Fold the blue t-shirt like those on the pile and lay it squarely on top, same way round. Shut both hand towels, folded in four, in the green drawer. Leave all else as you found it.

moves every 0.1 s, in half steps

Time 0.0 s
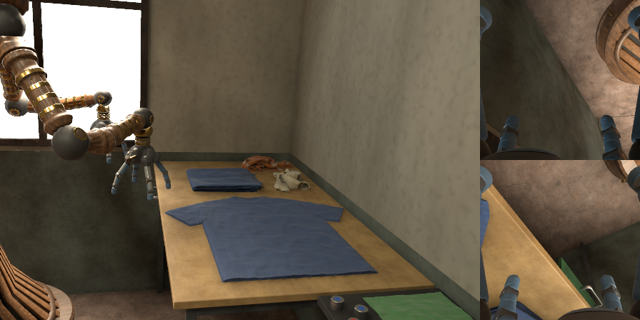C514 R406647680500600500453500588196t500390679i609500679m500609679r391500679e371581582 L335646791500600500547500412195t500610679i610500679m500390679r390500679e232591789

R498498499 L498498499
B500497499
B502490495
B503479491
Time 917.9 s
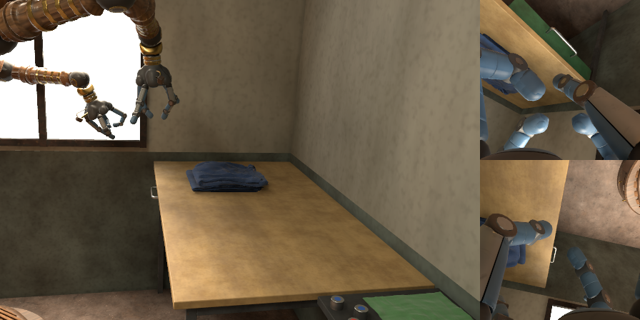C514 R424567653509599510407504538035t500473679i644500660m500527679r355500659e414472544 L357611749544588516414547478015t500500679i534500633m500466633r466500632e227548771

Lt500577509i553500546m500447546r447500546
Lt500586497i566500534m500434534r434500534
Lt500566488
Lt500537489i528500500m500472500r472499500
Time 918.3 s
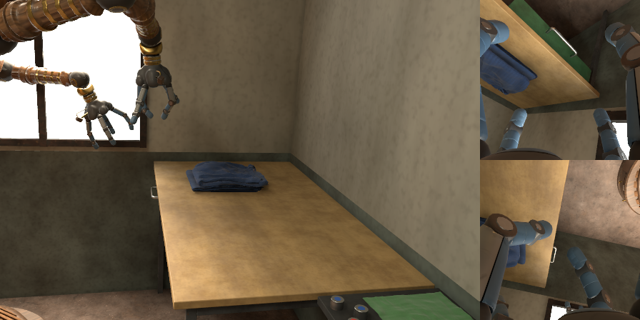C514 R424567653509599510407504538035t500473679i644500660m500527679r355500659e414472544 L357611749544588516414547478172t500595685i597500680m500403680r403501681e227548771

Li512500498m500487498r488499498
Lm500493499
Lt500502499
Lt500501500
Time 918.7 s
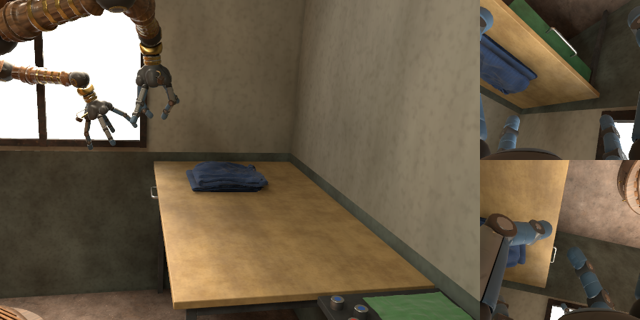C514 R424567653509599510407504538035t500473679i644500660m500527679r355500659e414472544 L357611749544588516414547478195t500610679i609500679m500390679r391500679e227548771

Li501500500
Rt500496501i502500498m500504501r501500500 Lt500499500
Rt500476507i493500505m500524506r509500507
Rt500446507i480500513m500553507r521500514
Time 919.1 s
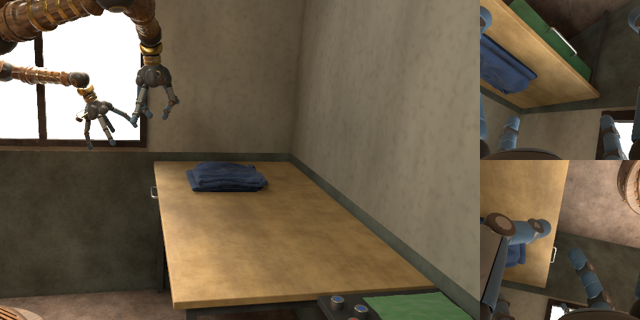C514 R424567653509599510407504538047t500466681i641500662m500533681r360500663e414472544 L357611749544588516414547478195t500610679i610500679m500390679r391500679e227548771

Rt500435502i475500515m500571500r523500514
Rt500446495i481500510m500561494r518500509
Rt500466492i486500505r513500504
Rt500482495i492500502r508500502
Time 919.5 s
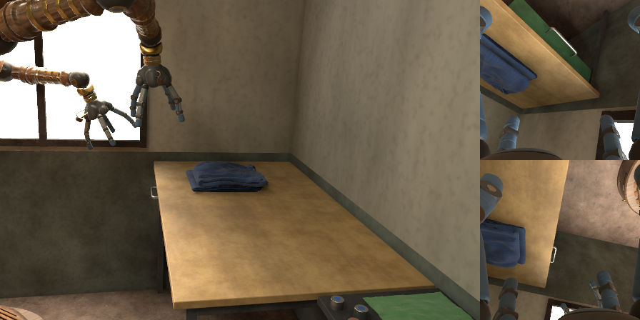C514 R424567653509599510407504538188t500397681i614500678m500604681r386500678e414472544 L357611749544588516414547478195t500610679i610500679m500390679r391500679e227548771

Rt500491497
hold
Rt500501500
hold
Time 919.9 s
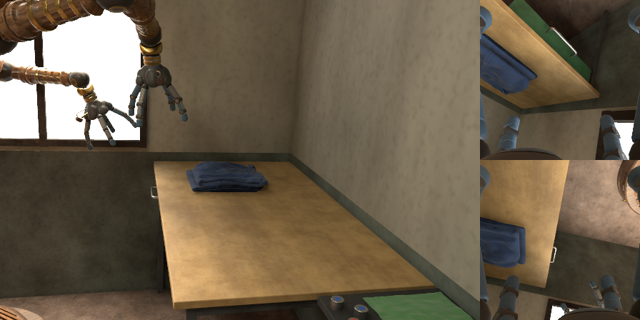C514 R424567653509599510407504538196t500389679i610500679m500609679r390500679e414472544 L357611749544588516414547478195t500610679i610500679m500390679r391500679e227548771

hold
hold
hold
hold
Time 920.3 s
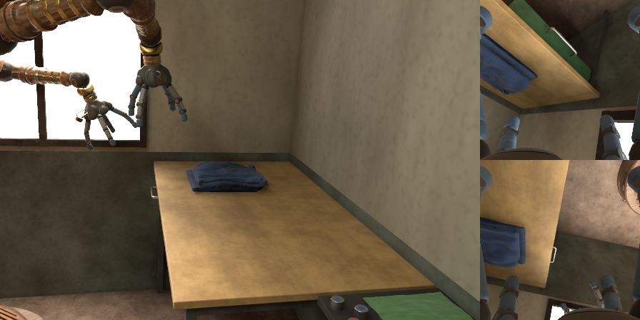C514 R424567653509599510407504538196t500390679i610500679m500609679r390500679e414472544 L357611749544588516414547478195t500610679i610500679m500390679r391500679e227548771

hold
hold
hold
hold
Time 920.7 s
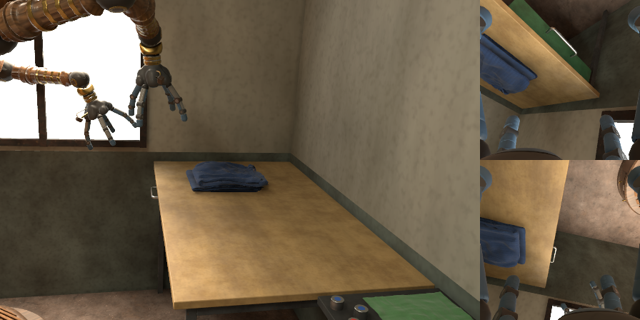C514 R424567653509599510407504538196t500390679i610500679m500609679r390500679e414472544 L357611749544588516414547478195t500610679i610500679m500390679r391500679e227548771

done
